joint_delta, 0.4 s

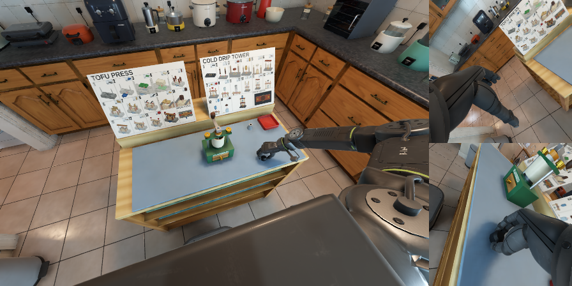R joints 63 72 -111 83 148 -29 -98, 407 -378 805, 0 0 -100, 49 87 0, 20, tips 13 23 105, 20 56 106, 5 55 106, -9 36 47, -18 35 43. L joints 67 124 -59 121 106 -57 1, 325 488 1186, 0 0 -100, -100 0 0, 81, tips 13 10 103, 18 -89 104, 3 -89 105, -11 -90 102, -24 -88 86. Torso joints 804. Base. Head -17 54. Camera 121 -21 1464, 56 -17 -81, -29 -96 0

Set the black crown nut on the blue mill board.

R491502516501486497511502t500498500i500502500m500502500r500500500l500500500 L500500502500501499500500 B500500500
